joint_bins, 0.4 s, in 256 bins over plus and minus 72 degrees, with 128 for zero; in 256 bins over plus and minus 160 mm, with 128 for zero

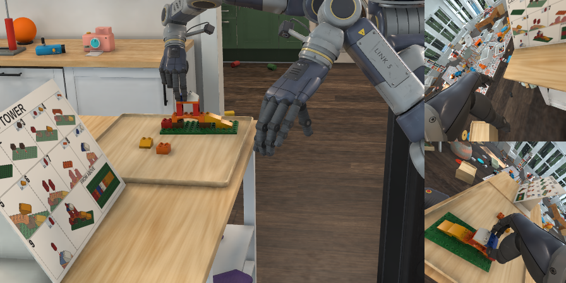R joints 6 99 114 78 -89 -103 -153, 422 -384 111, -3 1 -100, 28 96 0, 29, tips 16 22 124, 24 66 126, 6 66 125, -10 42 56, -22 41 51. L joints 77 60 -51 131 50 -116 44, 369 345 231, 0 0 -100, -91 -42 0, 96, tips 15 12 123, 21 -106 124, 4 -106 125, -13 -107 122, -28 -104 102. Torso joints 557. Base. Camera 714 1312 617, -20 -91 -36, -97 23 -4

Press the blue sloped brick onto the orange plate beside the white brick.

126 139 130 131 121 130 135 115 128 122 128 128 135 128 128 135 128 128 126 130 127 128 131 128 128 128 128 128 128 128 255 128 128 128 128 128 128 128 128 128 128 128 128 128 128 128 128 128 128 128
